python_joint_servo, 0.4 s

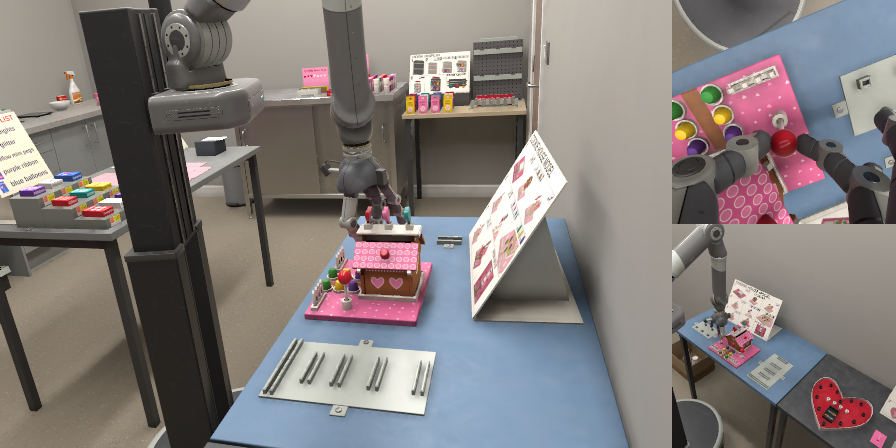R joints 26 47 5 133 -33 -1 -41, 398 -105 98, 4 6 -100, 61 79 7, 22, tips 0 -24 176, 30 95 176, 0 21 178, -30 95 176. Torso joints 987. Base. Camera 410 -1261 546, -6 94 -34, 100 4 -9
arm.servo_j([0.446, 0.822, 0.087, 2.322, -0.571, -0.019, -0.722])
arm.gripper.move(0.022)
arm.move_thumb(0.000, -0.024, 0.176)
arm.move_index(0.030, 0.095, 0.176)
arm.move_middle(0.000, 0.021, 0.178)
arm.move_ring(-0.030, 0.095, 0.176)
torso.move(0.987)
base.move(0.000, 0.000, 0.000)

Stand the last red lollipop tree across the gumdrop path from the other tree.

arm.servo_j([0.429, 0.847, 0.070, 2.313, -0.562, -0.043, -0.715])
arm.gripper.move(0.008)
arm.move_thumb(0.000, -0.015, 0.173)
arm.move_index(0.030, 0.094, 0.176)
arm.move_middle(0.000, 0.007, 0.173)
